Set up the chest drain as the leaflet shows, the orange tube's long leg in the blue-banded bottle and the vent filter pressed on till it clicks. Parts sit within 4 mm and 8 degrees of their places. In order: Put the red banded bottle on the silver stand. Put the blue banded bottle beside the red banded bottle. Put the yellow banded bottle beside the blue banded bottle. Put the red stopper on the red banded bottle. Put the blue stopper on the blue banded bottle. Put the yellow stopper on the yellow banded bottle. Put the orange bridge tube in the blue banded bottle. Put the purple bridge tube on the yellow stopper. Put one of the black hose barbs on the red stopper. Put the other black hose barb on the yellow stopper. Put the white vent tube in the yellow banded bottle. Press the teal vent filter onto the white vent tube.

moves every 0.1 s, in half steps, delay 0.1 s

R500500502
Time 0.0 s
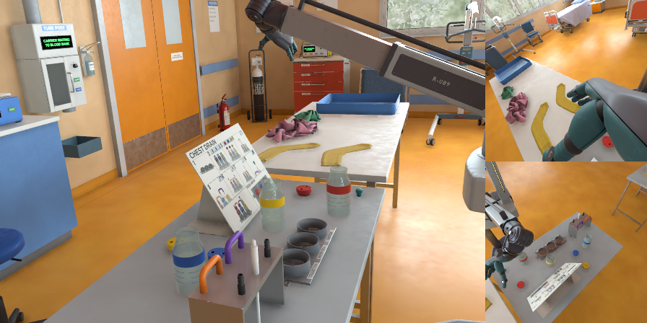C518 R530519642478562575597523509093t515490622i521603619m504605623r487605619l472601598e534494590

hold
Ri501500500r500493502l500498501
R502500502i502500500m501500500r500464501l501481507
Rm502500500r501442485l504457503
Rm502500500r503440464l509440482
Ri501500500r504463462l509453467
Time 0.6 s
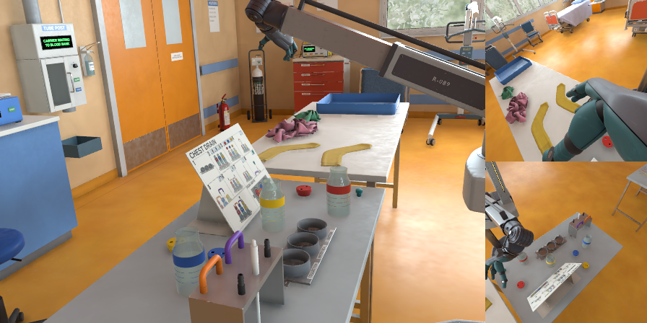C518 R530519642478562575597523509093t515490622i523603619m505605623r487569620l473581605e534494589

Rr503485473l507475471
Rr501498490l502495487
Rr500499495l501499498
Rr500499497l501499498 B499502500
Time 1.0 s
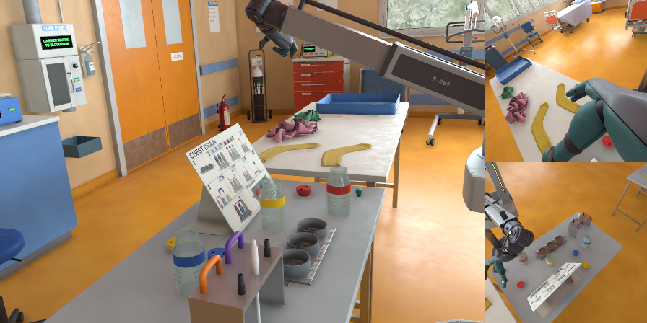C518 R530519642478562575597523509093t515490622i524603619m506605623r491532581l481533574e534494589

B495508500
Rr500499498l501500498 B490516500
B485524500
Rl501500499 B481532500
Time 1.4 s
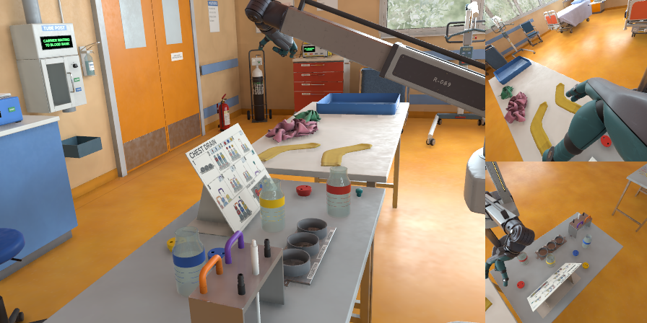C518 R530519639478562575597523509093t515490622i524603619m506605623r491532579l481532572e534494586

B477537500
B474541500
B473544500
B472547500
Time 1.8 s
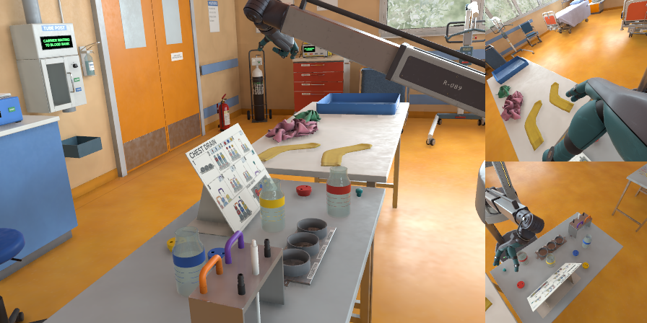C518 R529519620478562575597523509093t515490622i524603619m506605623r491531579l482532571e533494568

B471548500
B472545500
B474542500
B478536500
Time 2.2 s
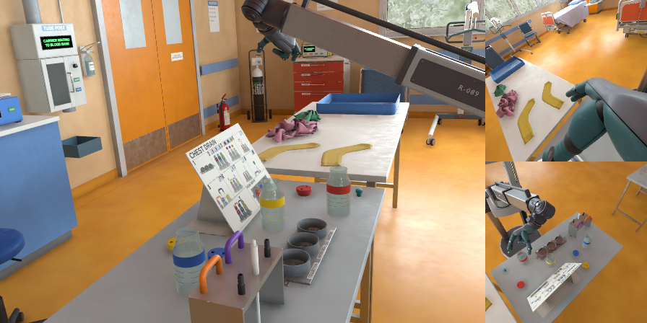C518 R527519597478562575597523509093t515490622i524603619m506605623r491531579l482532571e532494545

B481532500
B485524500
B490516500
B495508500
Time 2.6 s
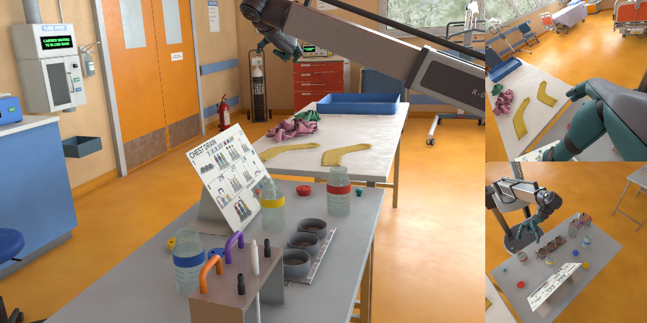C518 R526519581478562575597523509093t515490622i524603619m506605623r491531579l482532571e531494530

hold
hold
hold
hold
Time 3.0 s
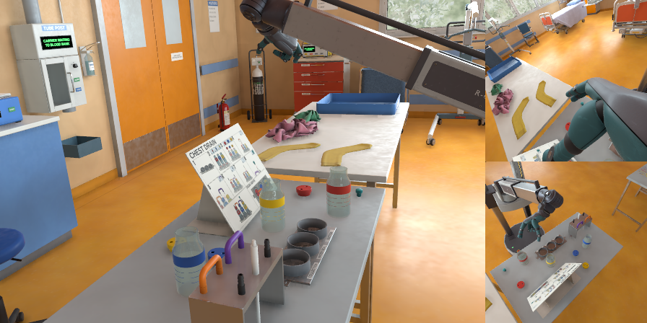C518 R526519580478562575597523509093t515490622i524603619m506605623r491531579l482532571e531494527

R504506501498492498500t500503500i500498501m500497500
R508514501495484493500t500506500i500495502m500494500
R514522502494476489500t500509500i500492502m500491500
R516526500492470487500t500501500i500501500m500499500
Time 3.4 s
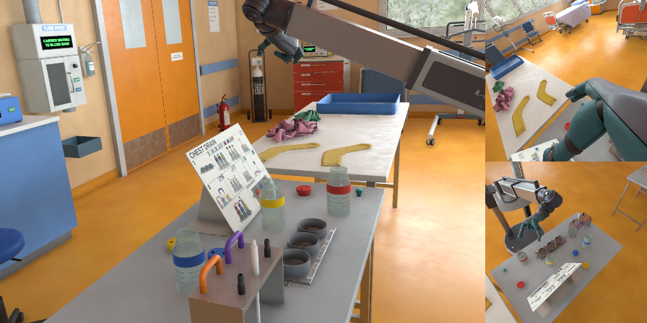C518 R527520579475564573597521514093t515493622i524601620m506602623r491531579l482532571e533495527

R518528501492466485500t500508501i500498501m500496501r500500498l501500499
R518528501492466485500t500501500i500502500m500499500r500500499l501500500
R516530500492466485500t500503500i500497501m500496500
R516530500492466485500t500502499i500496501m500497499
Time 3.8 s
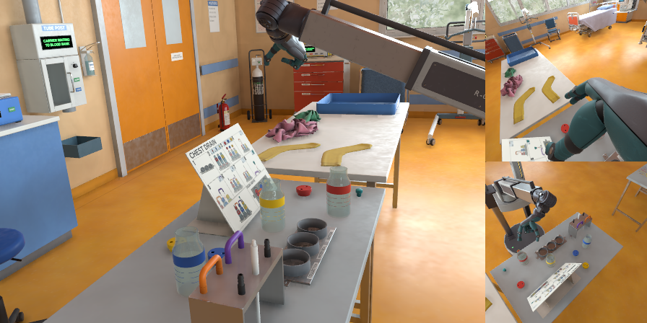C518 R530526579467571562593513535082t515500623i524598621m506597623r491531578l482532570e542500525

R516530500492466485500m500497499
R516528500492466485500t500503500m500498500
R516528500492466485500t500513500i500494501m500493500r500499497l501500497
R516528500492466485500t500499500i500499500m500500501r499500500l500501500
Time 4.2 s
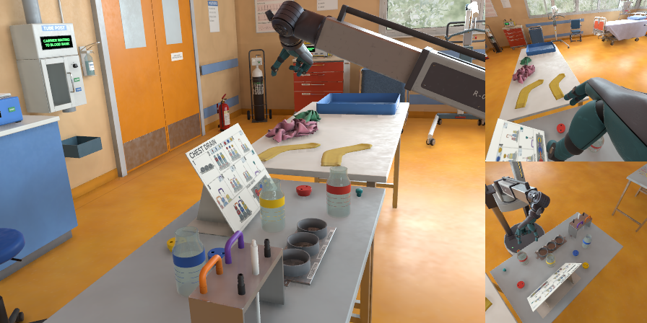C518 R533533578461578549582505557076t515502622i524594622m506593623r491531578l482532571e551504524

R516530500494466485500t500497500m500501500r500500501
R514530500494466485500i500502500
R516530500494466485500l501500501
R516528500494466485500
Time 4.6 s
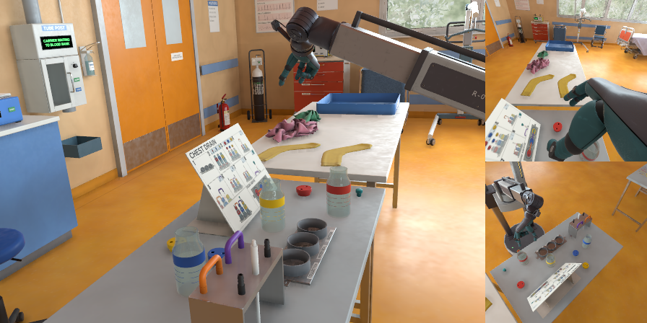C518 R536540577460585535565500576075t515503622i524593622m506593623r491531578l481533570e560508525

R514528500496466485500
R514530500496464485500r500500499
R516530500496464485500
R514528500498466486500
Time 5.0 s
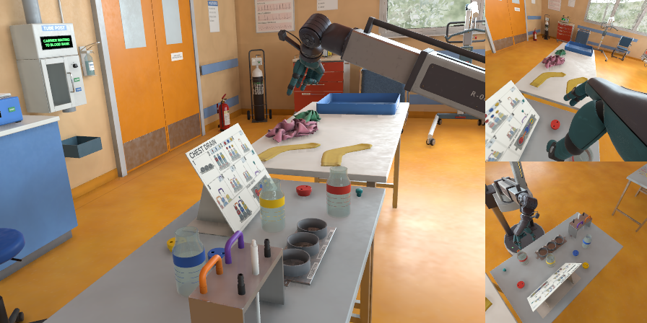C518 R539546576462590522544496590075t515502622i524593622m506593623r491531579l482532570e569512527

R514526500498466486500
R514528500500464486500
R514528500500464486500
R514528500500466486500
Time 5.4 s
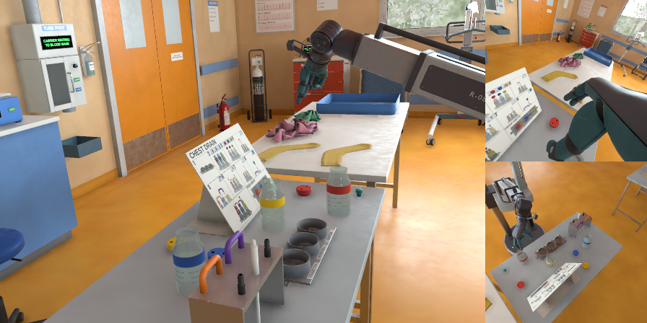C518 R542552575468594512518494598076t515502622i524593622m506593623r491531578l482532570e576517528

R516528500500464486500
R514528500502464486500
R514528500502464486500
R514526498502464488500
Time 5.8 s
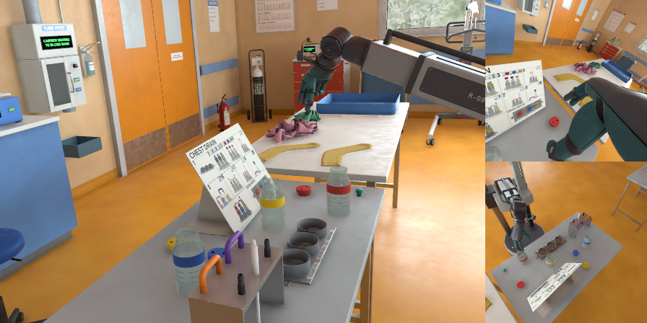C518 R546558575476597505491493599076t515502622i524593622m506593623r491531578l482532570e582521531

R514526498504464488500
R516528498506464489500
R514528498506464489500
R514528500504464488500
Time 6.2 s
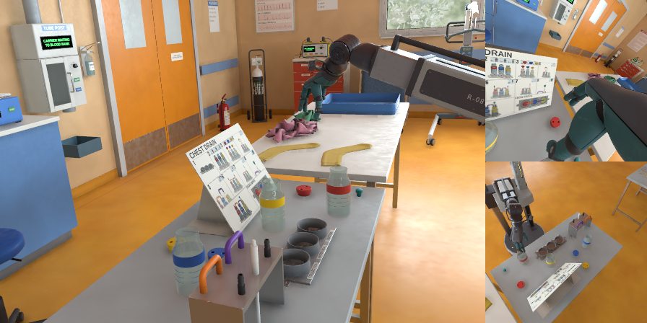C518 R549564574484599502465492593076t515502622i524593622m506593623r491531578l482532570e588525533

R514526500505464491500
R514526498505466491500
R516526498507464491500
R514526498507464491500
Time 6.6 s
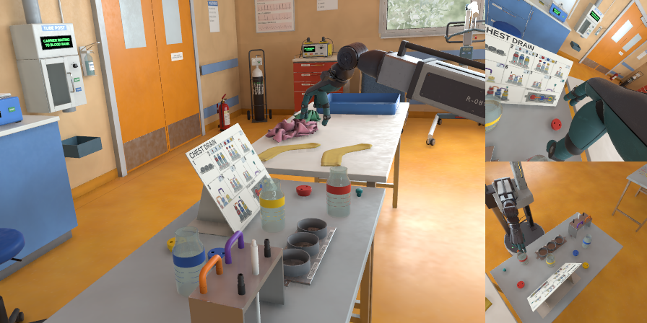C518 R553570573491600503441492580076t515502622i524593622m506593623r491531578l482532570e594529535

R514526498507464493500
R514526498507464493500
R516526498509464493500
R516526498509464493500
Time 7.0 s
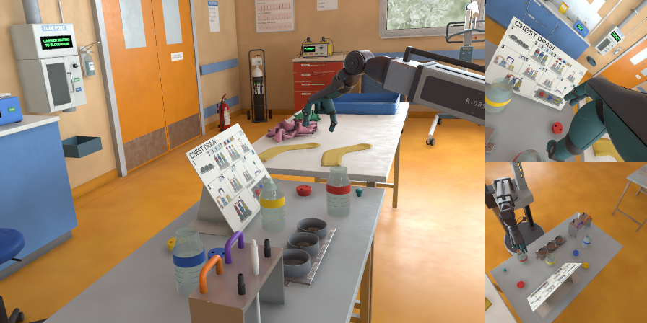C518 R556575572496600507421492561076t515502622i524593622m506593623r491531578l482532570e599533538

R516526498509464493500
R514526500509464493500
R516526500509462493500
R516524498509464495500
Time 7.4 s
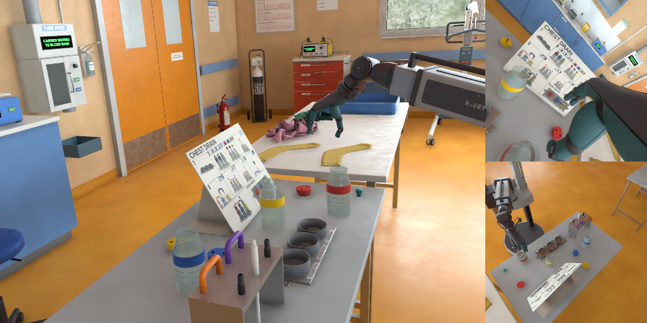C518 R559581572498599514407493537076t515502622i524593622m506593623r491531578l482532570e604538540

R516524498509464495500
R514526498509464495500
R514526498511464496500
R516524498510464498500
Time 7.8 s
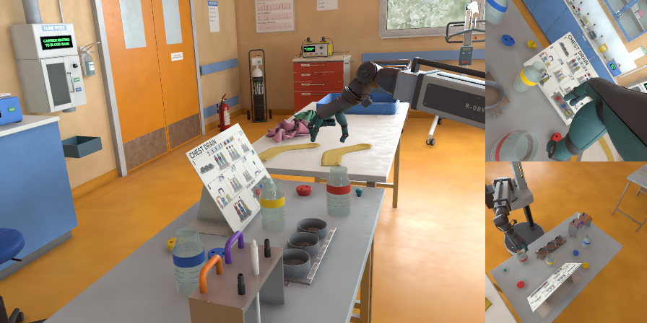C518 R563586572496598520401494511076t515502622i524593622m506593623r491531578l482532570e608542543

R516526498510462498500
R516526500509462495500
R516524500509464495500
R514524500509466497500
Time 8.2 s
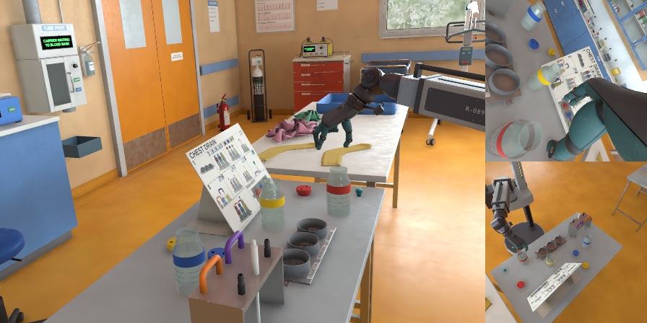C518 R566591571492596526402497483076t515502622i524593622m506593623r491531578l482532570e611546547

R510520499509474497500
R506514501506482499500
R504508501502490498500
hold
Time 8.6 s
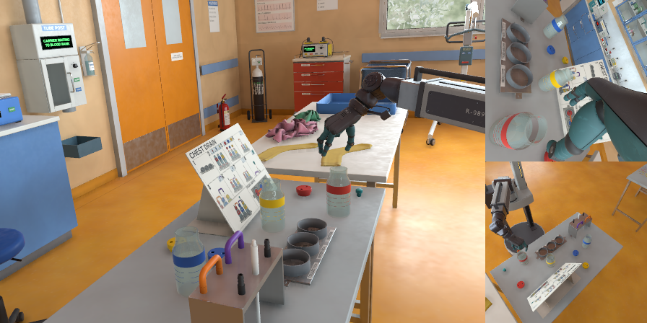C518 R568595571488595530407500463076t515502622i524593622m506593623r491531578l482532570e613549549

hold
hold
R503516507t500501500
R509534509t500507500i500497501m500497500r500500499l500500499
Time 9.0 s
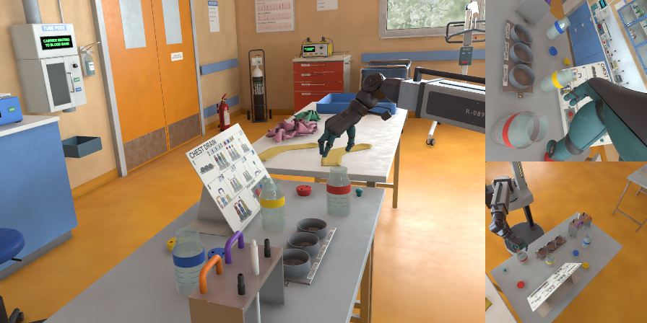C518 R569596571488595530408500462076t515502622i524593622m506593623r491531578l482532570e613549550

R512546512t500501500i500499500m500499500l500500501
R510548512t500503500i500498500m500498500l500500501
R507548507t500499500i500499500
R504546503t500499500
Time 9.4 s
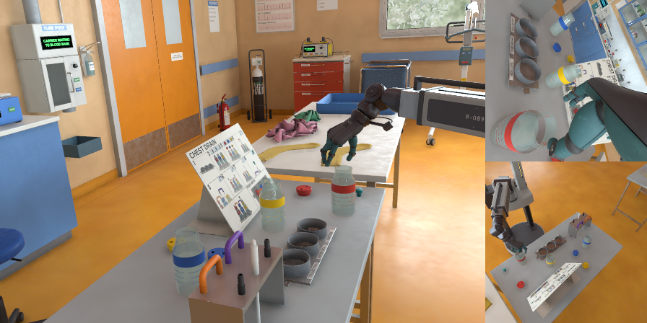C518 R571605573488595530408500462070t515506622i524591622m506591623r491531578l482532571e615556551

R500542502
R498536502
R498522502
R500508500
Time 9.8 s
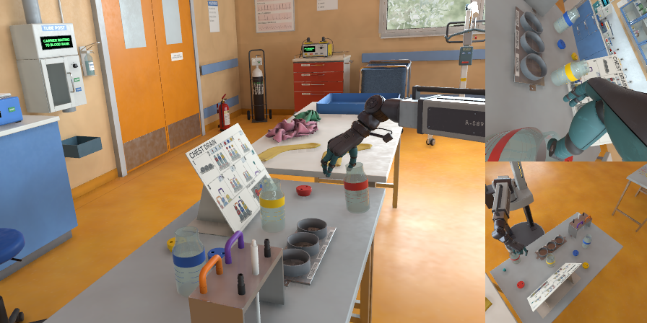C518 R571613573488595530408500462071t515505622i524590622m506590623r491531578l481532571e615563552

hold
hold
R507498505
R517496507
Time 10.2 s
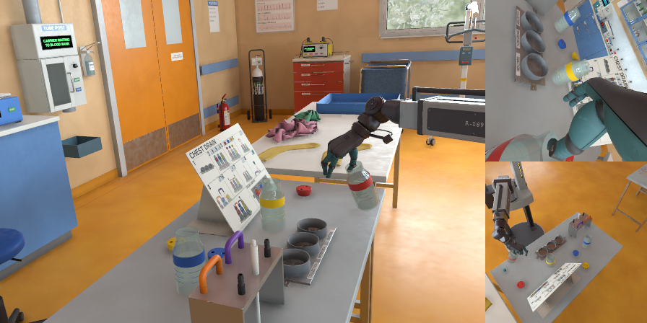C518 R571614573488595530408500462071t515505622i524590622m506590623r491531578l481532571e615564551

R521496507
R521498509
R521498509
R521498507
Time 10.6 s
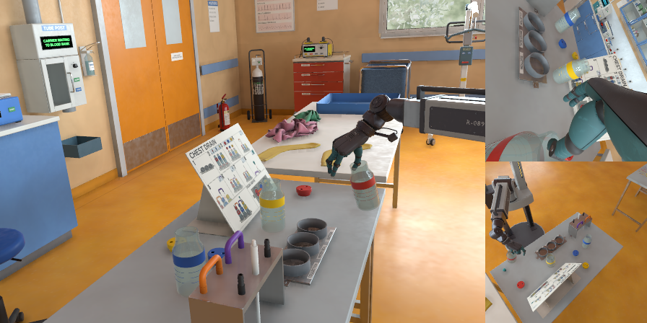C518 R576613575488595530407500462071t515505622i524590622m506590623r491531578l481532571e619564552

R523500508
R523500509
R519500509
R515500506
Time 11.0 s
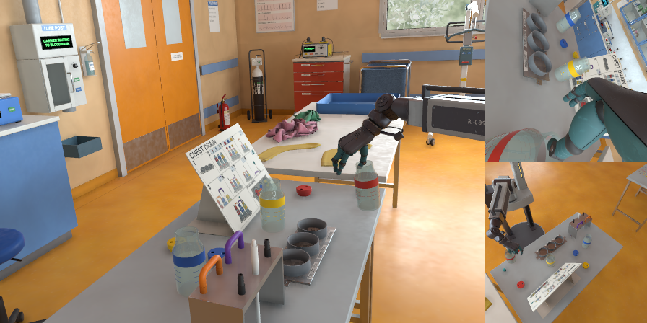C518 R581613576488595530408500462071t515504622i524590622m506590623r491531578l481532571e623563553

R515502506
R515502506
R515502506
R515502506
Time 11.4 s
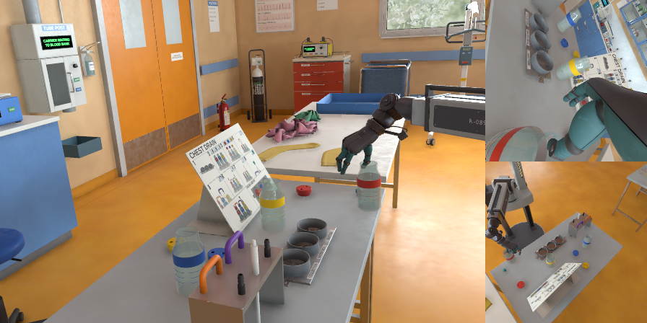C518 R584613577488595530408500462071t515504622i524590622m506590623r491531578l481532571e626563554

R515500506
R513500506
R508500503
hold
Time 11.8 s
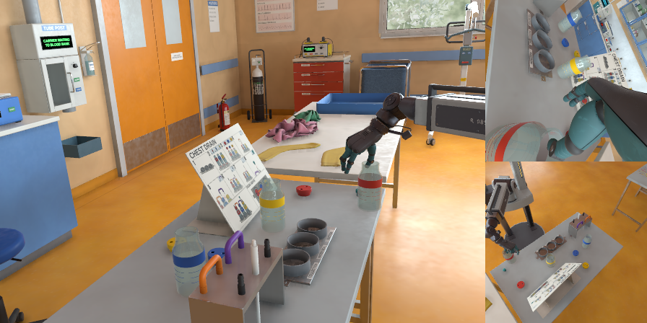C518 R587613578488595530408500462071t515504622i524590622m506590623r491531578l481532571e628563555

R500500502
hold
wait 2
R498482500
R502462502
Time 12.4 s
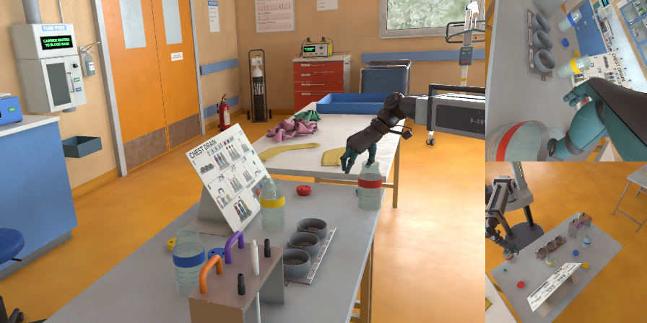C518 R588613578488595530408500462071t515504622i524590622m506590623r491531578l481532571e629563555

R517460507
R532470513
R546484517
R552500518498500500500
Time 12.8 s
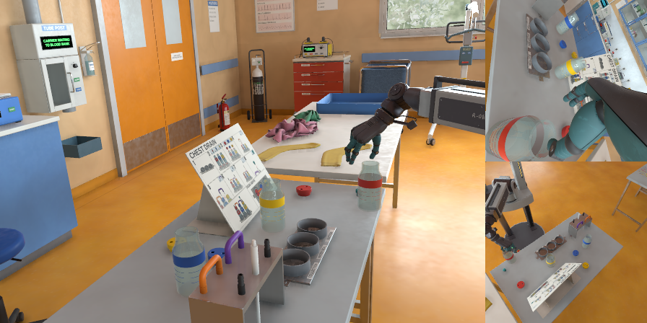C518 R592605580488595530408500462071t515504622i524590622m506590623r491531578l481532571e632558556

R540520514
R521536509
R505542505
R500538502
